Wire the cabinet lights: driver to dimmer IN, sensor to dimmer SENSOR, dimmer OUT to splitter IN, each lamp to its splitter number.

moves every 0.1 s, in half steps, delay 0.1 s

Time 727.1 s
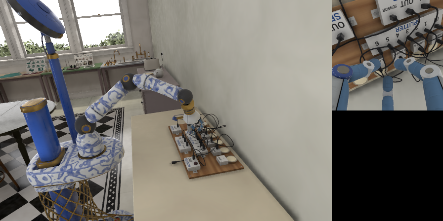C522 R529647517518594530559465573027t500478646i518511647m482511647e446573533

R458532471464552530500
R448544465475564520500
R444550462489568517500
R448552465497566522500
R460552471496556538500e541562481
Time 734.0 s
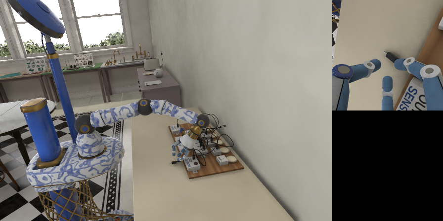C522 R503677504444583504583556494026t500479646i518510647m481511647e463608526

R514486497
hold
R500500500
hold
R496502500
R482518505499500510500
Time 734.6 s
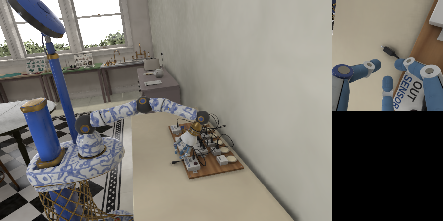C522 R505674503448585504585552494026t500479646i518510647m481511647e462605526

R467536510501500520500
R461546510502502526500
R465544508502502526500
R476538504501500518500
R486530503501500508500t500502500i498499500m502499500
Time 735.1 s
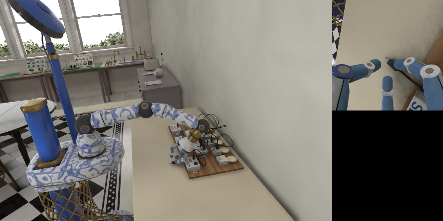C522 R497683505435576505575566494026t500479646i518510647m481511647e463614525

R494524502t500504500i496498500m504498500
R498520500i496498500m504498500
R500520500t500504500i496499500m504499500
R500520500t500504500i496501501m504501501
Rt500504501i497503502m504503502
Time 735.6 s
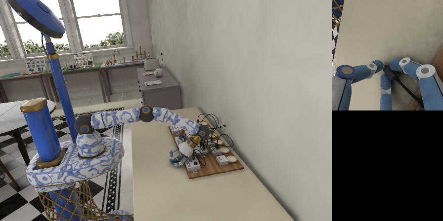C522 R496688506432573505573568494014t500483646i514503645m485504645e464618524

R496514500t500499500i500506502m500506502
Rt500504498i496504499m504504499
Rt500508495i491501496m509501496
Rt500511495i488500495m512500495
hold
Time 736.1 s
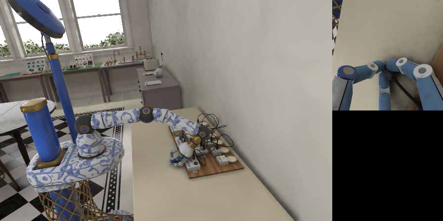C522 R496689506432573505573568494011t500484646i512500644m487500644e464619524

hold
R500508500
R500496500
R500480500
R500466500t500507497i489498495m512498495
R500460500t500503498i488496493m513496493
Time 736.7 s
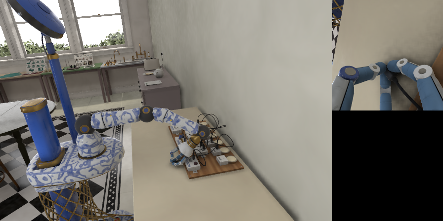C522 R496688506432573506573568494007t500490644i511502644m488503645e464618524

R500464500t500502499
R500470500
R498482500
hold
hold
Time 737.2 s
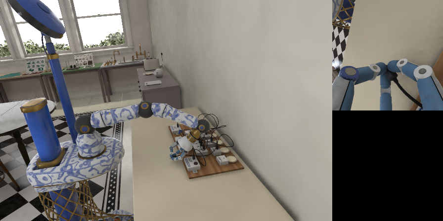C522 R495679506432573505573568494007t500489644i511502644m488503645e463612525

Ri487496493
R500502500t500502499m514496492
R500510500
R500518500e502516502
R500520500i487497493e502520504
R500520500e502516500
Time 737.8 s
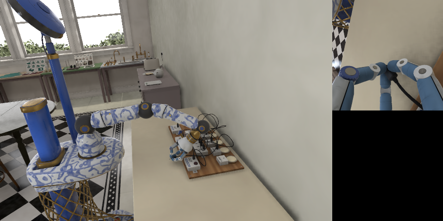C522 R495681506432573506573568494007t500489644i511502644m488502644e463613525

R500522500
R500522498t500501500i490498495m511497495
Ri496499499m504499499
R500504500t500499500i501500500m499500500
Rt500499500i501501500m499501500
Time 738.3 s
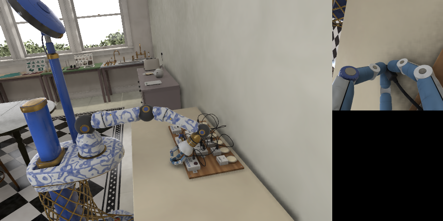C522 R496686505432573506573568494007t500489645i511502644m488502645e464617525

Rt500498499i501501499m499501499
Rt500497500i502501500m499501500
R500498500t500496500i503502500m497502500
Rm497502500
Rt500496501i503504501m497504501
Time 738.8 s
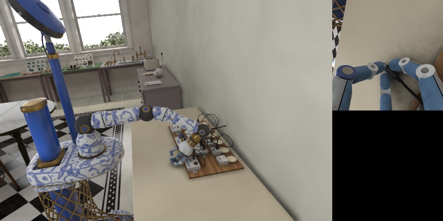C522 R496686506432573506573568494013t500486644i514503645m486504645e464617525

Rt500496501i502505501m498504501
Rt500496501i502504501m498504501
Rt500497501i502503501m499503501
Rt500498501
hold
R502496500
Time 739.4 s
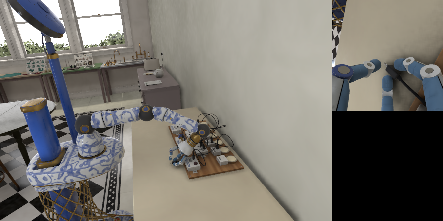C522 R496686506432573506573568494025t500479646i518510646m482510646e464617525

R510480499498500494500
R520462495499500488500i500501500m500501500
R528454494499500480500
R533456490498500474500
R531464492497500478500
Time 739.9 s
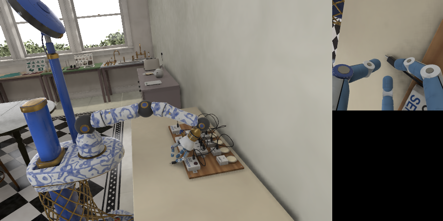C522 R501679504441580505580560494026t500479646i518511646m482511646e463611526

R524472494499500484500
R514486495
hold
hold
hold
hold
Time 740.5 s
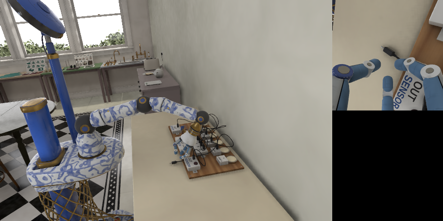C522 R505674503449586504585552493026t500479646i518511646m482511647e462605526

R482518505499500510500
R465538508501500520500
R463546510502500526500
R467544508502500526500
R476538504501500518500
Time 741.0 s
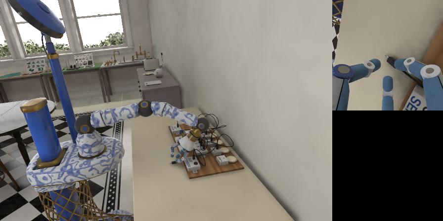C522 R498682505437577505577564494026t500479646i518511646m482511647e463610526

R486530503501500508500t500502500i498499500m502498500
R494524502t500505500i496498500m504497500
R498522500
R500520500t500505500i497499501m504499500
R500520500t500505500i497502501m504501501
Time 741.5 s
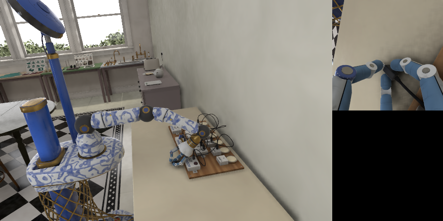C522 R496688506432573505573568494015t500483646i515504645m485504645e464618524

Rt500505500i497503502m504503502
Rt500501499i500507502m501506501
Rt500505497i495504499m505504499
Rt500510495i491501496m510501496
Rt500512494i488500495m512500494
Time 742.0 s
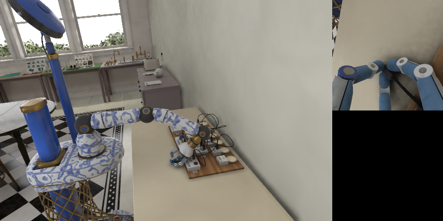C522 R496689506432573505573568494010t500485646i512500644m488500644e464619523

R498512500m512500495
Rt500511495
R500510500
R500496500
R500482500e495488516
R500468500t500509496i489498495m512498494
R500460500t500504499i488496494m513495493
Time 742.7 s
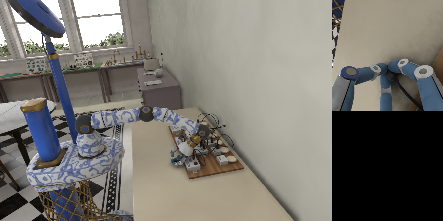C522 R496687505432573505573568494006t500491644i512503644m488503645e464618524

R500462500t500503499i488495493
R500470500i487495493
R500482500
Rt500503498m514496492
Ri487496493
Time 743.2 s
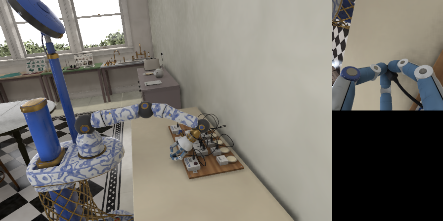C522 R496679506432573505573568494006t500490645i512503644m488503645e463613526

hold
R502494498
R510468497500500496500t500502499
R520440493499498488500e495450492
R529416492500496466500e477400517
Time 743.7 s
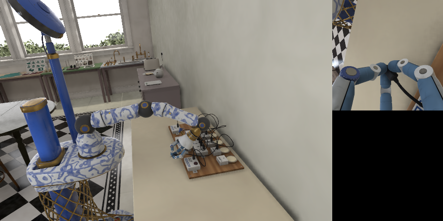C522 R497675505434575505575566494007t500490644i512503644m488503645e463611525

R535402490502496446500e453366541
R543396489502494438500e439368540
R555400486500492438500i486496492m515497492
R577412483500490446500
R593422482501490454500
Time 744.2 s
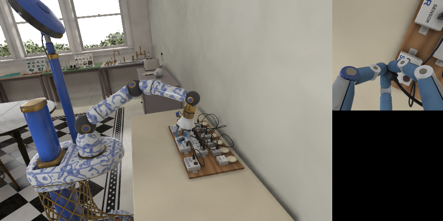C522 R508653502472596504596528499007t500490644i511503644m488503645e452582531

R607444481502490462500
R616464479504490466500t500502500
R623480484506490462500t500501500
R623494490509490454500
R614516499512490443500e505510492
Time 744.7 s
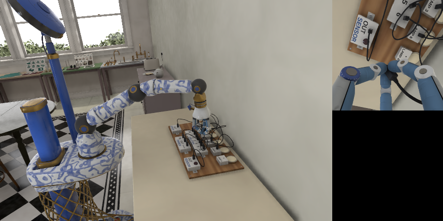C522 R542639497512599506599488508007t500490645i511503644m488503645e456584517

R602544507512492439500
R570578507509496450500
R538608502506498466500m516497491
R516616501503498482500i485497492
R506606502
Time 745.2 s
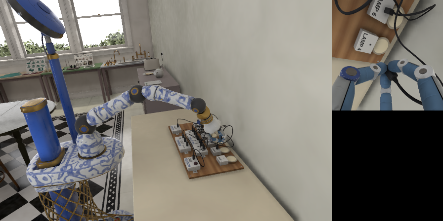C522 R562656498549586515586449510007t500490645i511503644m488503644e457586518

R502586502500500498500i486497492m515498492e516536503
R500564500
R500534500
hold
hold
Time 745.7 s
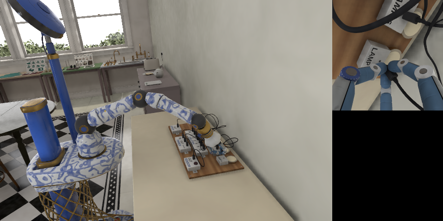C522 R562673498550585515585448510007t500490645i511503644m488503645e460593518

Ri485497492
R500502500m516497491
R500510496498500500500
R502518494
R504516494498500500500
R504512496m516498491
R502512498
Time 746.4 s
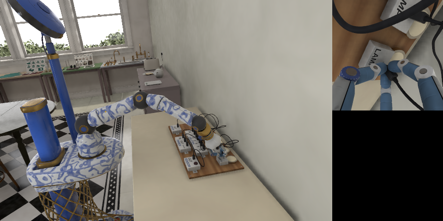C522 R563676497550585514585448511007t500490645i511503644m488503644e460595518

R500514500i485498492
hold
hold
hold
R498506500
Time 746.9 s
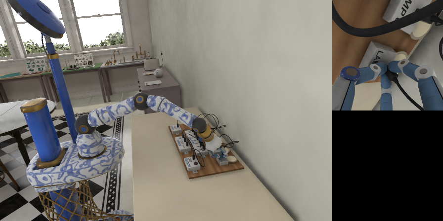C522 R563678497551585514585448511006t500490645i511504644m488504644e461597517

R498508500i489497495m512497494
Ri496499498m504499498
R500504500500500502500t500499500i501500500m499500500
Rt500498500m499500500
R500502500t500497500i501501500m499501500
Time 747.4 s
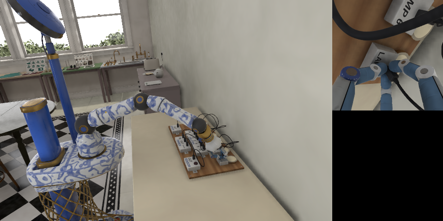C522 R563679497550585514585448511008t500490644i513504644m487504645e461597517

Rt500496501i502501500m499501500
Rt500496501
Rt500496502
Rt500495502i499500500
R500496500t500495502
R502490500500500498500t500494502
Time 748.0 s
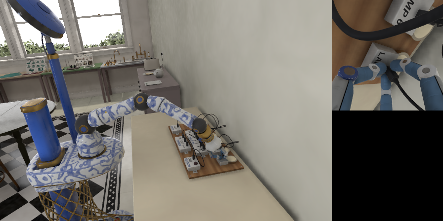C522 R563679497550585514585448511012t500489644i514505644m485505645e461597517

R506480500494500494500
R508472501491500487500t500498502i500503502m501503502
R506474500493500490500t500502501i498502502m503502502
R502484500496500494500t500504501m503501501
R502492498t500505500i497499501m505498500
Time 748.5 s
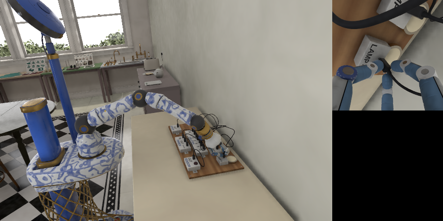C522 R564674497555583510582444513015t500484647i513507646m486507647e460593519

Rt500500499i496498500m505497500
R500500500t500499499i496497500
R498506500i495497500m505497500
R494512500t500502499i498499498m503499498
R492518497t500507498i492495495m508495495
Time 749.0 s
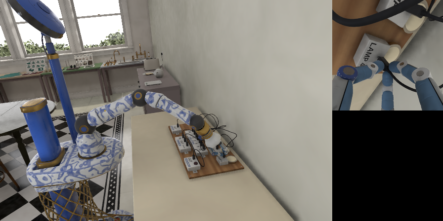C522 R564673497556582510581443514008t500485646i509506648m491505648e459592520

R494522498t500509497i489494493m511493493
R496522500t500505498i492495496m508495496
R496520500
hold
hold
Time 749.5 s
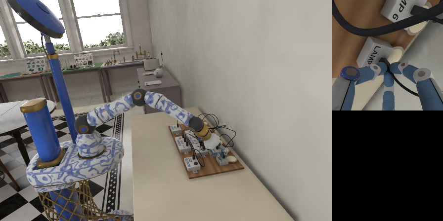C522 R563675497557581510580442514006t500490645i509508647m492507647e459592519

hold
hold
hold
hold
hold
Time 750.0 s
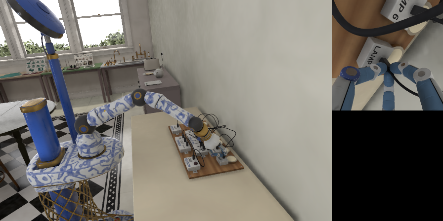C522 R563675497557581510580442514006t500490645i509508647m492507647e459592519

R500510500
R500502500t500499500i495495497m505495497
R500500500t500495501i501498498m498499498
R498500500t500492502i506502500m493502500
R496496500t500493502i507503500m492503500
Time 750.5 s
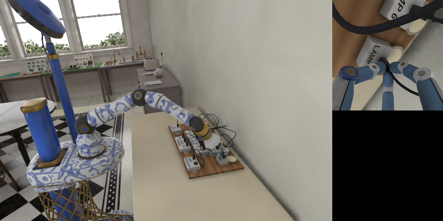C522 R563675497556582510581443514009t500487645i510507646m490507646e459592519

R496488500i507503501m493503501
R494476498t500498500i503502500m497502500e491486511
R488464497t500498500i502501500m498501500
R470442496t500493500i506503500m494504500
R454420491500502500500t500491500i508504500m493504500
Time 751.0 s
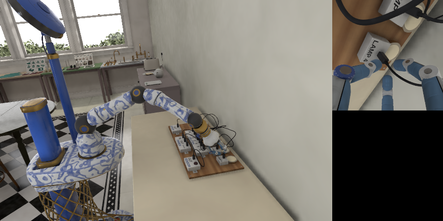C522 R561669497556582510581443514024t500480647i517510646m483510647e457588521

R441398488
R431388487t500497500m497502500
R421388485e427410511
R411400480e421416509
R395430475e412420498
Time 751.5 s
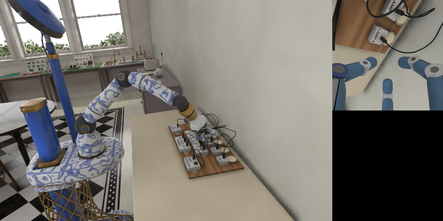C522 R543642494557582509581442514040t500472647i524514646m476514647e442565523

R384464468e411428486
R388496469e423444481
R406516472
R427524477500500502500
R447520485
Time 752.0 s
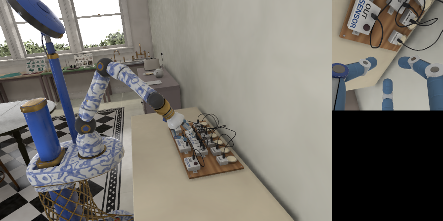C522 R518637487557582510580442514040t500472647i524514647m476514647e421548520

R470512492
hold
hold
hold
hold
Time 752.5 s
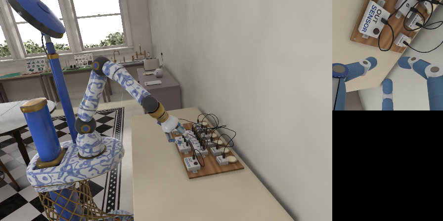C522 R511639485557582509581443514040t500472647i524514647m476514647e417546518

hold
hold
hold
hold
hold
